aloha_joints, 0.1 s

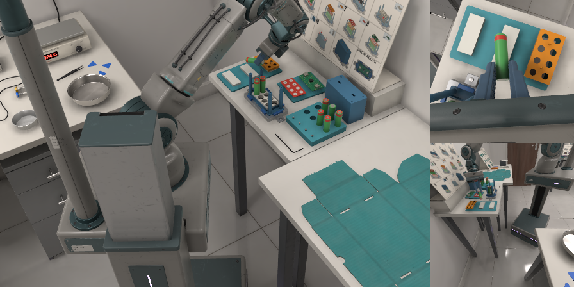R joints 54 50 20 87 22 49 -110, 570 -283 883, 31 43 -85, 81 -58 0, 17. Torso joints 525. Base. Camera -835 -232 1899, 71 6 -70, 2 -100 -6
[0.937, 0.880, 0.351, 1.523, 0.379, 0.854, -1.911, 0.15, 0.525, 0.000, 0.000, 0.000]

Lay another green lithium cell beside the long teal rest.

[0.984, 1.002, 0.429, 1.439, 0.418, 0.909, -2.015, 0.00, 0.525, 0.000, 0.000, 0.000]
